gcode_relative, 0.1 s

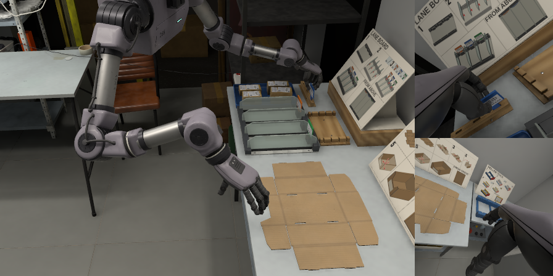R 468 -407 270, 0 0 -100, 100 0 0, 96, tips 15 -12 123, 26 105 124, 5 106 125, -16 106 122, -40 102 103. L 493 583 85, 5 3 -100, -91 -41 -6, 14, tips 15 -32 125, 22 -61 125, 5 -62 125, -12 -62 122, -31 -62 109. Base. Camera 685 -1134 1016, -32 74 -59, 93 38 -2

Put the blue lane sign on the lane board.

T2 G91 G1 X0.1 Y-0.3 Z-2.3 A0.0 B0.0 C0.0 S14.3
